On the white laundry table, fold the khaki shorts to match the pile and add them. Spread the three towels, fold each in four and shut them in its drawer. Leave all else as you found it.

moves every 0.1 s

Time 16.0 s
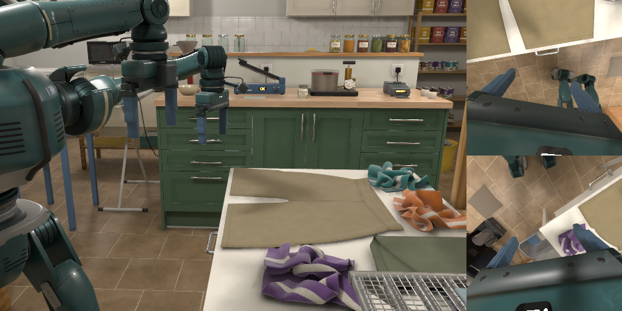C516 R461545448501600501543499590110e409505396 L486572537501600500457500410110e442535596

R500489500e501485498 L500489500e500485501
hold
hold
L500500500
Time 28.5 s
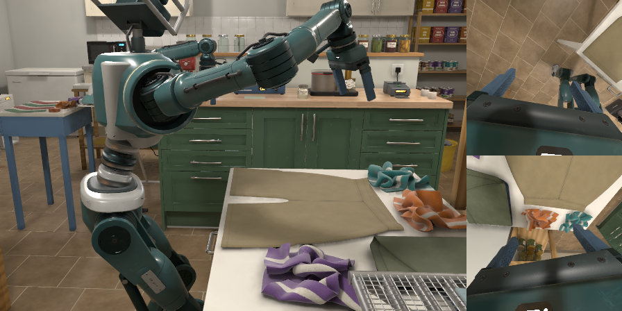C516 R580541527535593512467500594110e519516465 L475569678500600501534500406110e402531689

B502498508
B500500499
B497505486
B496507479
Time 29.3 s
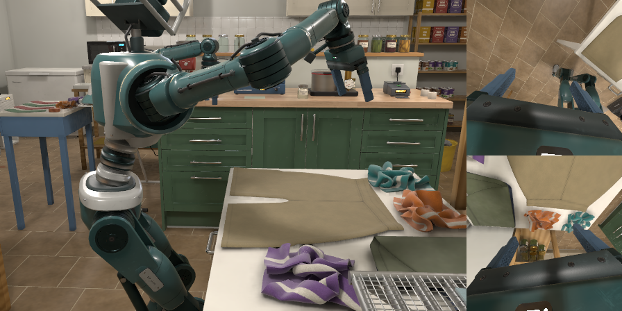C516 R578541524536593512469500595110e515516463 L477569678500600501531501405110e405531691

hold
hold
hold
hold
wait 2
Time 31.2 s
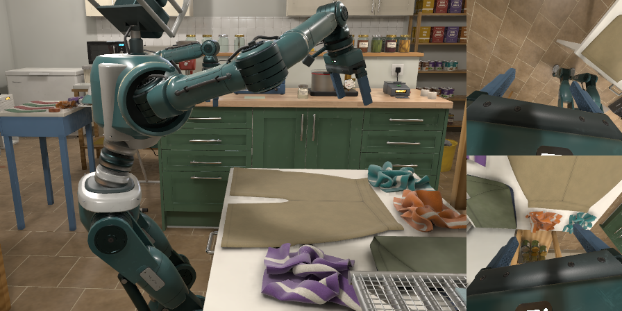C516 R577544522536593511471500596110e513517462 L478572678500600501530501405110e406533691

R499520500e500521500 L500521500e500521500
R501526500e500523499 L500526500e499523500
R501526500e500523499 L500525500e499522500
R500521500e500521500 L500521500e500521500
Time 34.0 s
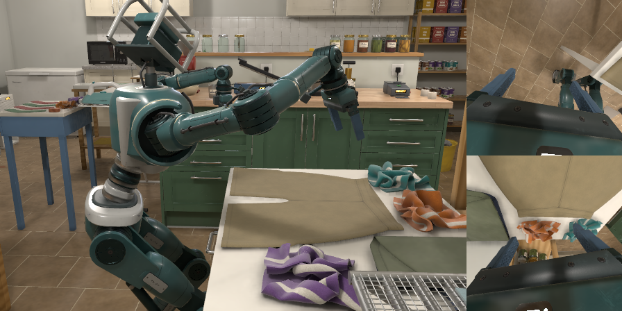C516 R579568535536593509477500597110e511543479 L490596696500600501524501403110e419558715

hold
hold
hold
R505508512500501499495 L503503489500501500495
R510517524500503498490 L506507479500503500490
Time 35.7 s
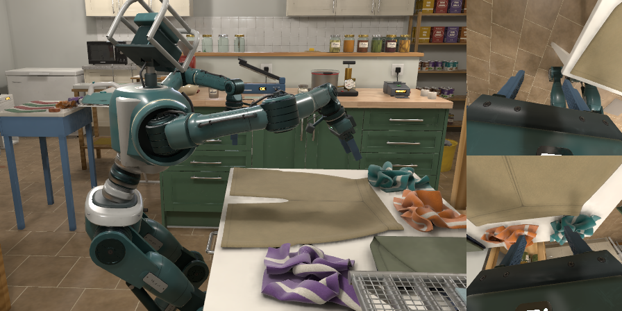C516 R596595574549587503493501600076e528550510 L501607662500600501507501400076e445545710

R511519527500503497500 L508507476499503500500
R511519528501503497495 L508507476500504500495
R511519527501503497500 L508508476500504500500e524491488
R512519527500504496495 L507508476500503499496
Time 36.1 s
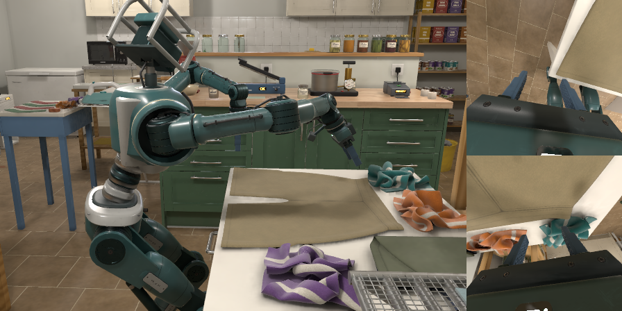C516 R601604586552585501498500600067e531554523 L505611651500600501501501400066e456541706

R511519528500504496500 L507508476499503499500
R511518528500503497495 L508508477499504500495
R512518527501503497500 L508507476500504500500
R510518525501503497500 L507507477500503500500
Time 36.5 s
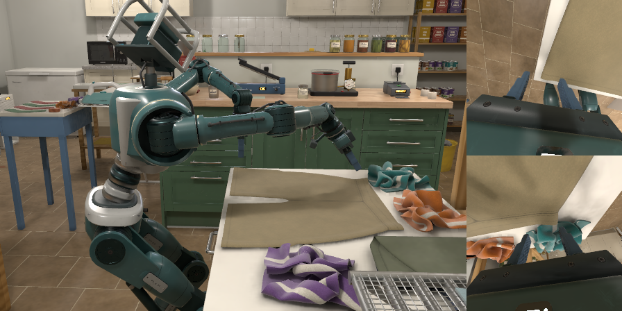C516 R605611597556583498503501600057e531560540 L508614642500600500497500400057e466540700

R506510515 L504504487
R502503505 L501501496
hold
R500500500
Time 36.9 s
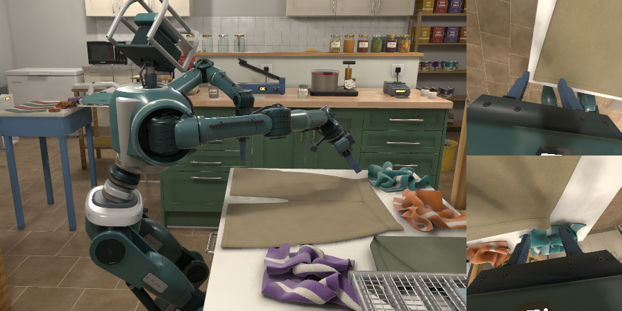C516 R608615602557582497506500600057e530563546 L509615637500600500495500400057e470540697

R501500500 L500501501
R502504501499500500500 L500506500499500500500
R504510501 L499511499e502502500
R506512501498500500500 L499513500499500500500
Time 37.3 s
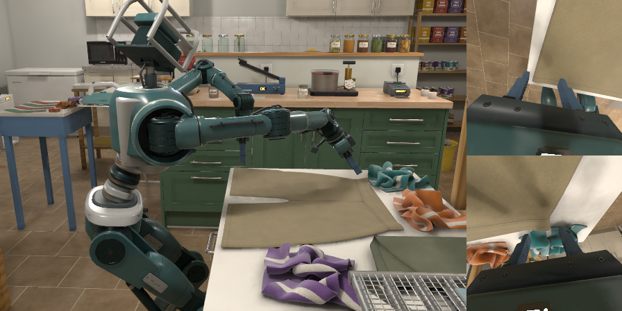C516 R608617603557582496505501600057e529564548 L509617637500600499495499400057e470541698

R506511501 L499513499499500500500
R506511502499500500500 L499513499498500500500
R506511501499500500500 L500513499
R505511501498500500500 L499513499498500500500
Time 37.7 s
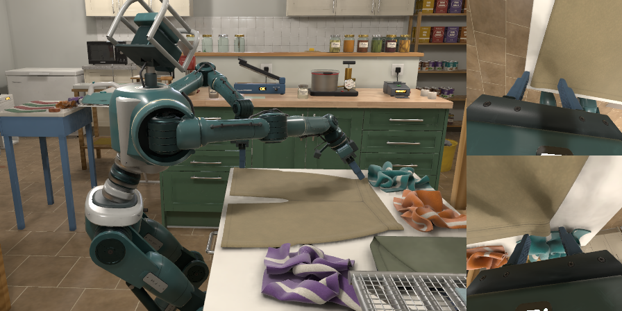C516 R611623603557582494506503600057e527569553 L509624636500600497495497400057e471544698

R505510501 L499511499
R503506501 L499507500
hold
R500500500
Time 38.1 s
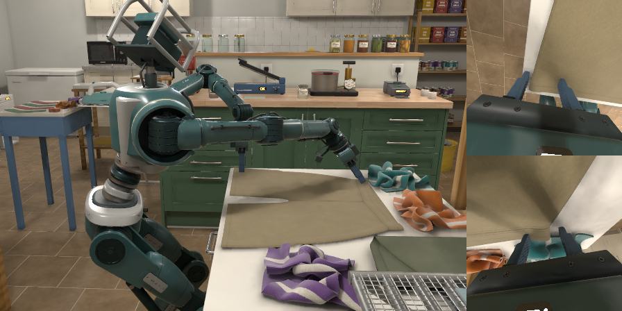C516 R613625603557582493505504600057e526571557 L508627636500600496495496400057e472546698

hold
hold
R500502500 L501502500
R500503500 L501503500
L500503500
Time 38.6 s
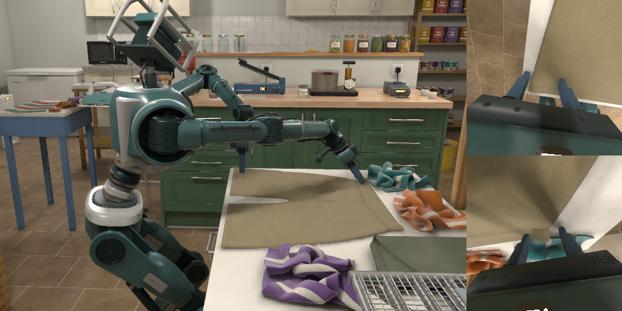C516 R613626603557582493506504600057e526572558 L509628636500600496495496400057e472546698

R500501500
hold
hold
R500502500 L500501500
R500503500 L500502500
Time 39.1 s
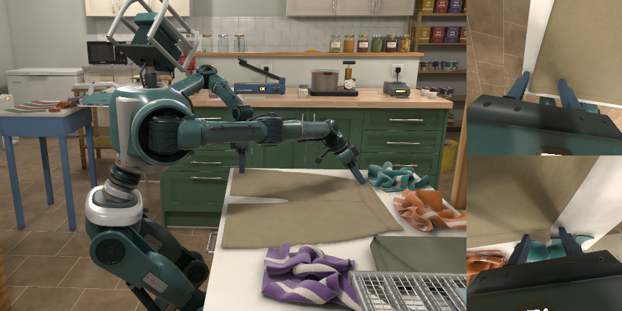C516 R613627603557582493506504600057e525572558 L509628636500600496495496400057e472546698

L500502500
hold
hold
R500502499500500500494 L500502499500500501493
R500502498500500500487 L500502499500500501487
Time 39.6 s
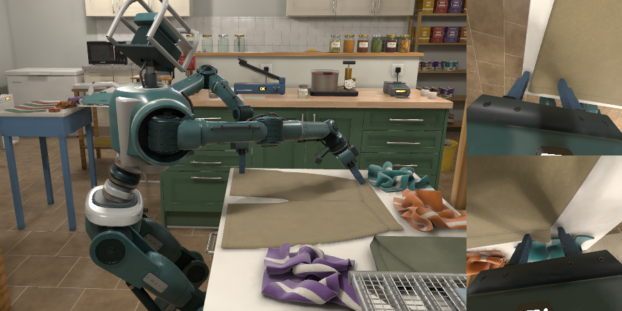C516 R613627603557582493506504600048e526572557 L509628636500600496495496400053e472546698

L499502498500500500500
R500502499501500500494 L499501497500500500490
R500502498 L500501498501500500500
R500502498501500501493 L500502499501500500493
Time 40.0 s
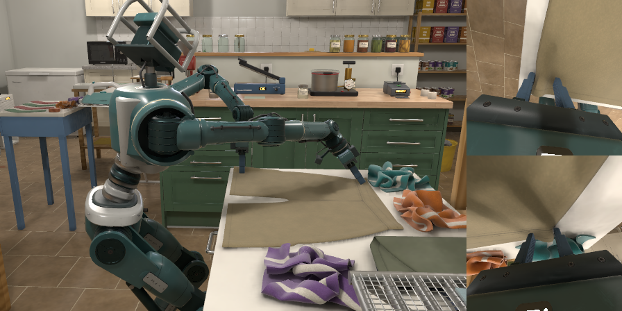C516 R613627602558582494506504600034e527571555 L509628635500600497495497400034e473546697

R500503498501500501500
R500503499501500500493 L500502499501501501493
R500503499501500500500 L500502498
R500503499501500500493 L500502499501500500494
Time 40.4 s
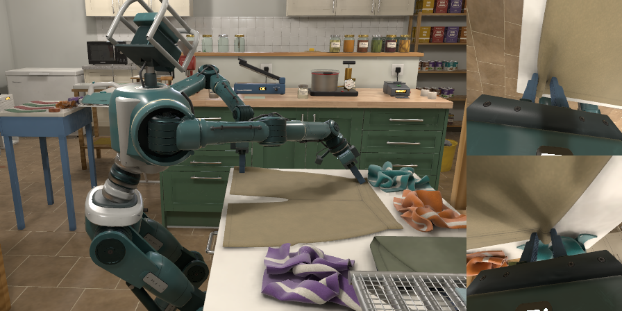C516 R613626601558582495506503600021e527571553 L509628634500600497494497400021e474546696

R500503498 L499502499
R500503499501499501494 L499502499501500500493
R500503498 L500502498
R500503499501500500495 L500502498501500501494
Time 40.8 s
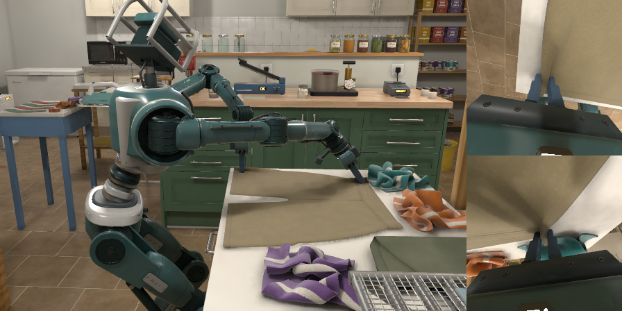C516 R612626601557582496505502600013e528570551 L508628633500600498494498400014e475545696

R500503498501500500500 L500502498501500500500
R501504498501500501495 L500503499501500500495
R500504498501500501495 L500502498501500500495
R500504498
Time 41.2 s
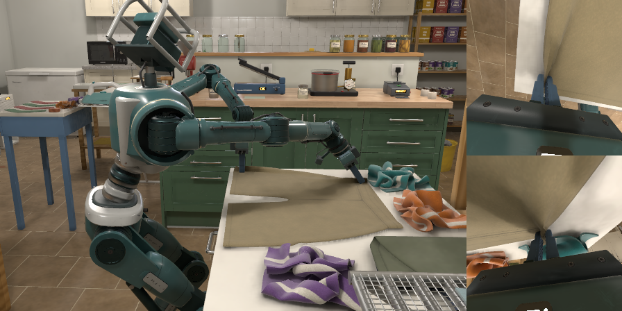C516 R612626600558582497505500600008e529570549 L508628633500600500495500400005e476545695

L500503499
Le502497497
L500502499500500501490
hold
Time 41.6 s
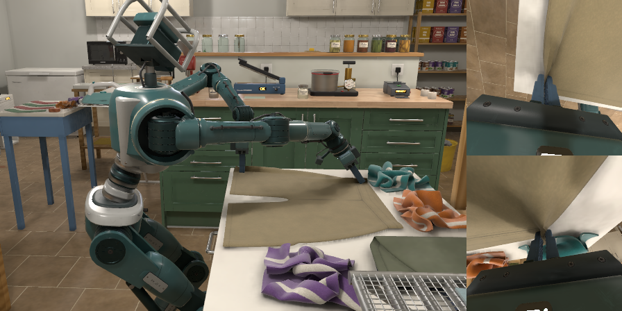C516 R612626600558582497505500600008e529570549 L508628632500600500495500400004e477544694

L500503500500500500500
hold
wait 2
R501496497 L500491498
R501489496 L500479496
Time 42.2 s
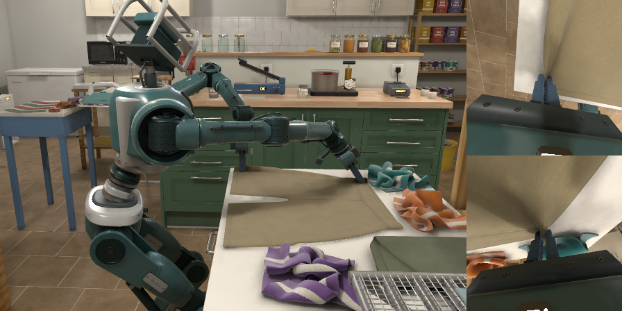C516 R612626600557582497505500600008e529569548 L508626632500600500495500400004e476543694

R501485496 L501473494
R501484498 L501473493
R501486497500501500500 L501475492
R501488496500502500500 L501477490
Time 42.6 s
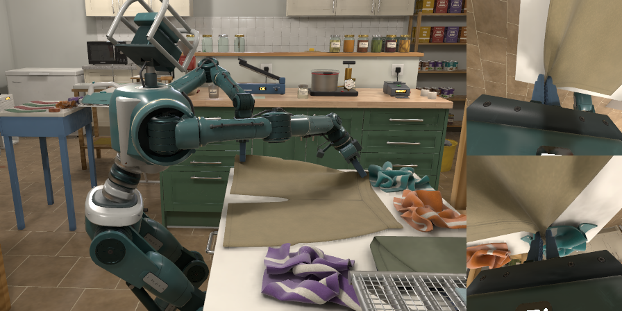C516 R613620598557582497505500600008e530566546 L509616629500600500495500400004e475538693

R501489496500502500500 L501478489
R501490496500502500500 L501478488e501486490
R502490495500502499500 L501479487
R502489495500502499500 L501479486
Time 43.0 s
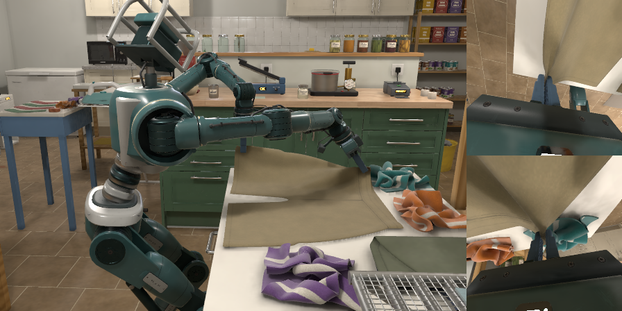C516 R613615596557582495509500600008e530563545 L509605624500600500495500400004e476533689

R502490495500502500500 L501480485
R501492495500502500500 L501481483
R502492494500502500500 L501481482
R502492493500502500500 L501482481
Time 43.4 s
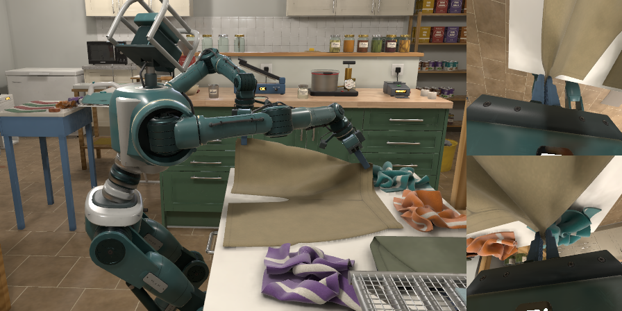C516 R614611594557582493512500599008e530561544 L510597617500600500495500400004e478528683

R502493493500502500500 L500483480
R502494493500502500500 L500484478
R502495493500502500500 L501485477e506488479
R502496493 L501486478
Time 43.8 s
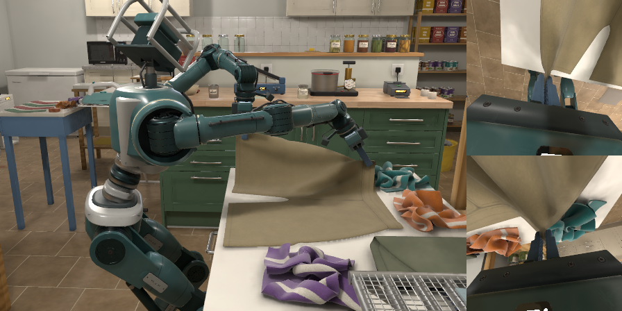C516 R615608591557582491515500599008e530560543 L510589607500600500495500400004e481524675

R501498496500501500500 L500492487
R501500499 L500498496
L500500500500500500500
hold
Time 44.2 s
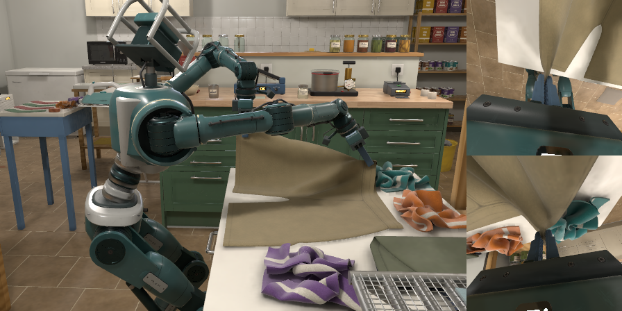C516 R615607590556582491516500599008e530560543 L510586603500600500495500400004e481522672

hold
hold
hold
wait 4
B500499500
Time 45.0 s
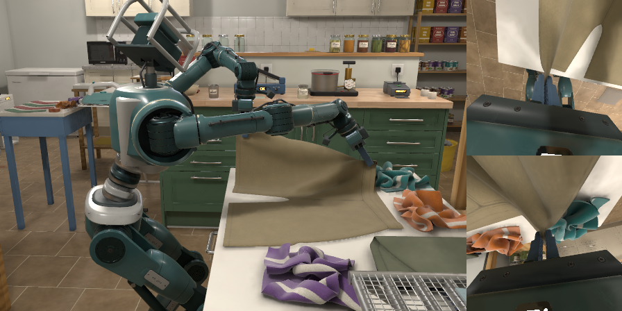C516 R615607590556582491516500599008e530560543 L510587603500600500495500400004e481522672

B499497501
B497494502
B495490503
B494486504
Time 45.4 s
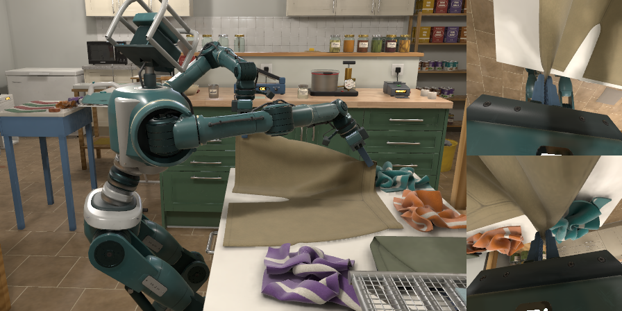C516 R614607588556582491515500599008e530560540 L509587601500600500495500400004e480522670

B493482505
B492479507
B491476508
B489473508
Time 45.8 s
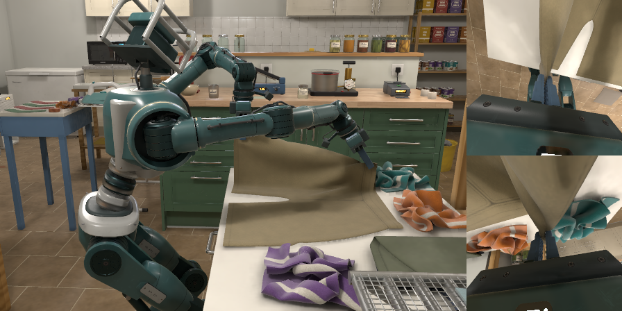C516 R613607582557582492513500599008e529560533 L507587593500600500497500400004e477522661

B488471509
B488468510
B487466510
B486465510
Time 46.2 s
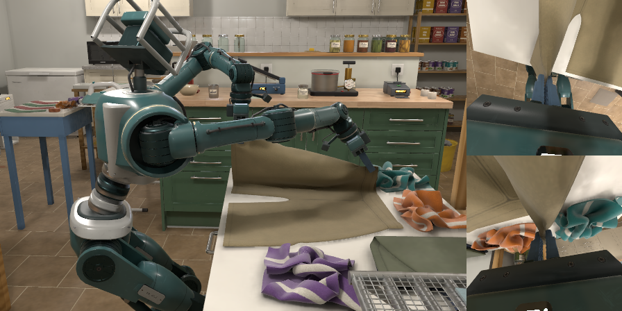C516 R611607572557582494511500599008e529560521 L505587580500600500500500400004e473522647

B485464511
B485463512
B485462512
B486462511
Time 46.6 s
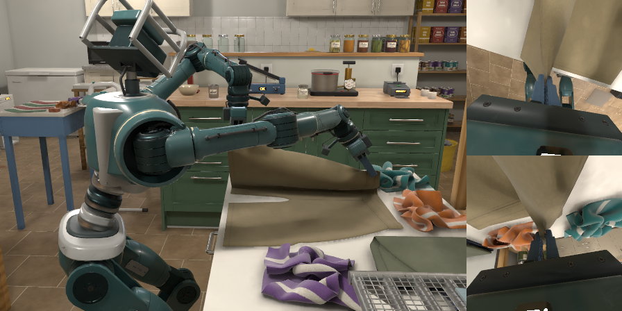C516 R609607561557582496507500600008e528560507 L502587565500600500504500400003e468522631

B486463511
B485464511
B486465511
B486465511
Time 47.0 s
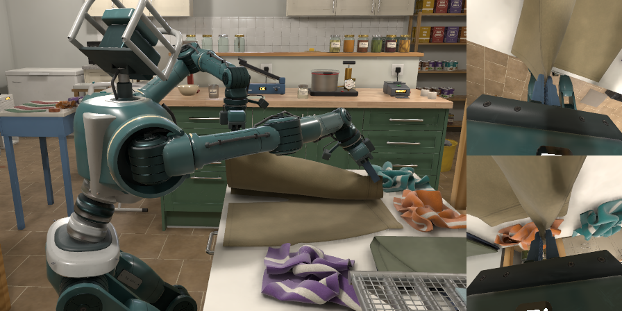C516 R607607550557582498504500600008e529560493 L501586550500600500507500400003e464522615

B487467510
B488469509
B489472509
B490475508
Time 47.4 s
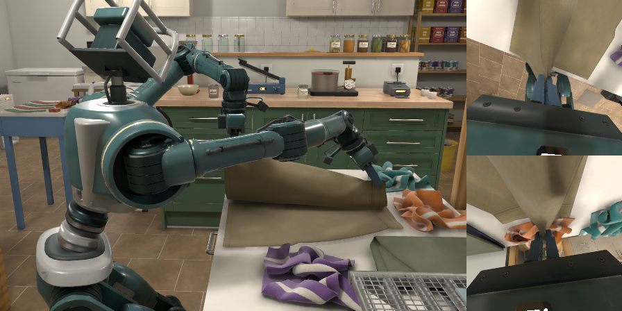C516 R606607540557582500501500600008e529560481 L500587538500600500510500400003e461522601

B491478507
B492481506
B494484505
B495488504
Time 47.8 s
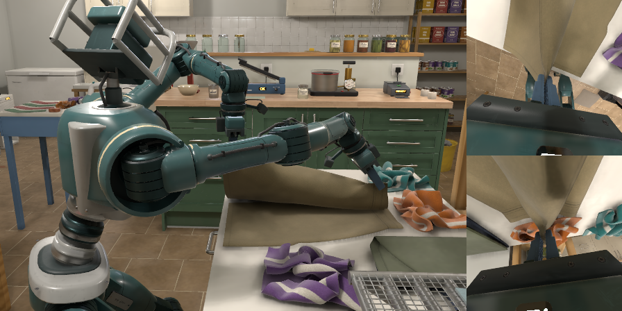C516 R605607534557582501499500600008e530560474 L499586530500600500512500401003e459522593

B496491502
B498495501
hold
hold
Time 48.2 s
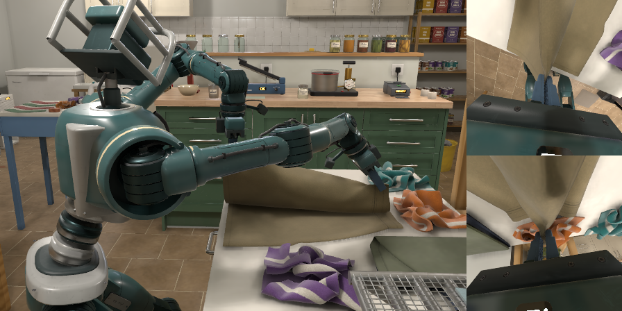C516 R605607533557582501498500600008e530560471 L499587527500600500512500401003e459522590

hold
hold
hold
hold
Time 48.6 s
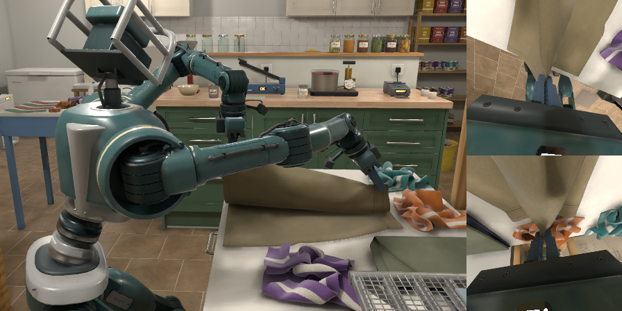C516 R605607533557582501498500600008e530560471 L499587527500600500512500401003e459522590

hold
hold
R501503497503500500500 L501509490501501500500
R502506494506501500500 L501518481502503500500
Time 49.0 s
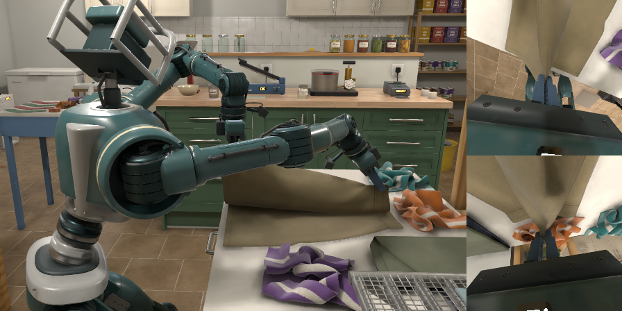C516 R605608532557582503498497600008e530560470 L499589525500600501511501401003e460523589

R504507491508501500500 L502521478503503500500
R503507492508501500500 L501520480503503500500
R502507494507501500500 L501519481503503500500
R502507494507501500500 L501519482502503500500
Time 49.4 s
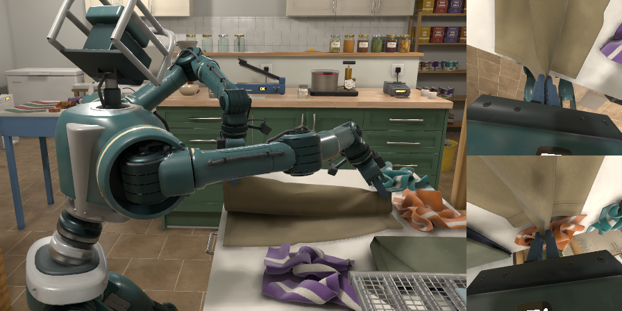C516 R606611529558581511500486599008e533561461 L500598515500600506506506400003e468525579

R502507494508501499500 L501519483502503500500
R501507495508501499500 L501518485503503500500e512503478
R501507495507501500500 L502517486503504499500
R501507496507501500500 L502516488502504499500
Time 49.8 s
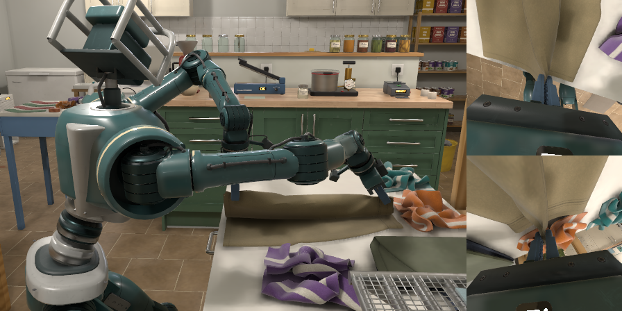C516 R607614527558579519502476597008e535563453 L501605510500600510501510400004e474527570

R501508496506501500500 L501516490502502500500
R501508496506500500500 L501516491503501500500
R501507496506500500500 L501516491503501500500
R501507496506501500500 L501515492503502500500
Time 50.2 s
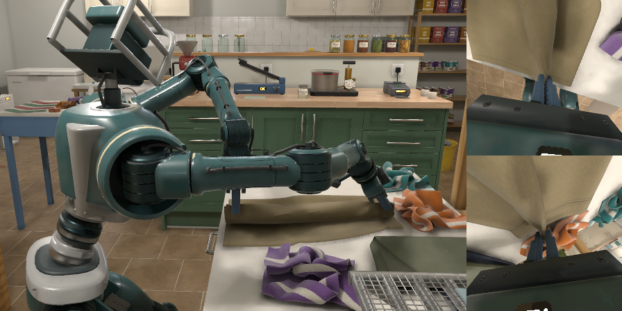C516 R607618525559577526503466594008e536566448 L501613505501599514499514401004e478530564

R501508497505501500500 L501515493503502500500
R500508497505501500500 L501515493503501500500
R500508497506501500500 L501514494502501500500
R500508497506501500500 L501513495502502500500e504504487
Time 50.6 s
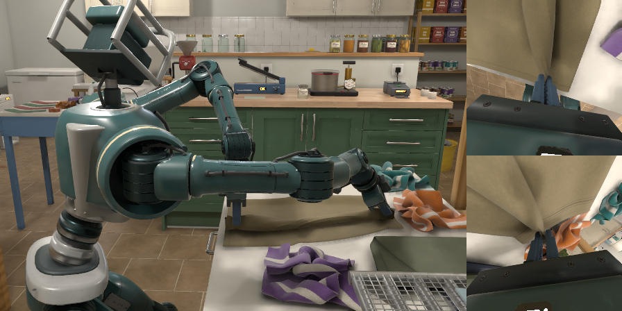C516 R608621523559574532504458591008e536568444 L502620502501598518496518402003e481533558

R500508498505501500500 L500513496503502500500
R500507499505500500500 L500512497503501500500
R500505499 L500507499
hold
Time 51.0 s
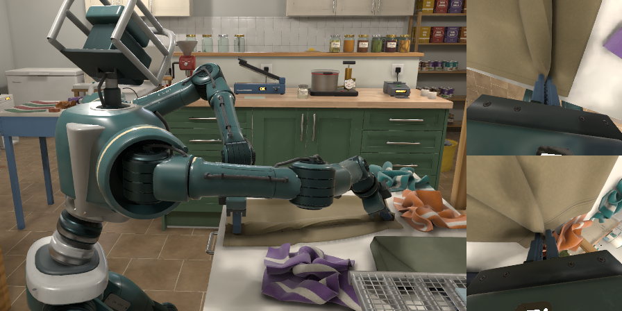C516 R608623523559572536504453588008e536571441 L502624501501598521495521402004e483535553

L500500501
hold
hold
L500500500
R501501499500501500510 L500500499500500500510
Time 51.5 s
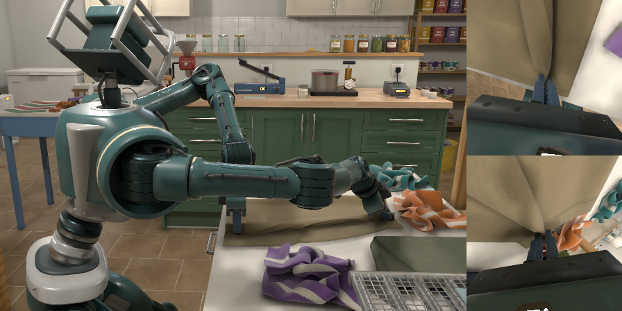C516 R607623523559572535504453588010e536571441 L502624501501598521495521402004e483535553

R501501498 L500500498500500500506
R500500497 L500500496500500500509
R500499495500500500497 L500500495
R500499494500500500507 L500500494500500500512
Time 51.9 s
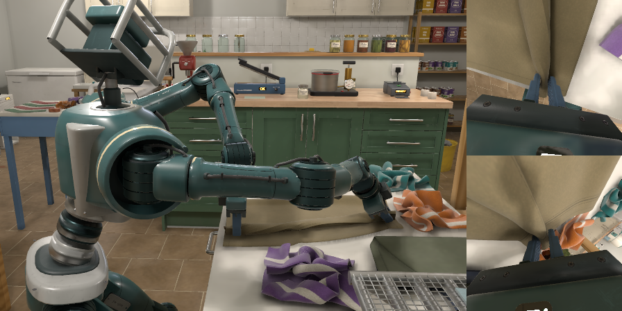C516 R608623521560572535505453588017e536570440 L502624499501598521495521402017e483535552

R500499493 L500499493
R499499492500500500516 L499499492500500500508
R499499492 L499499492
R500499490500500500503 L500499490
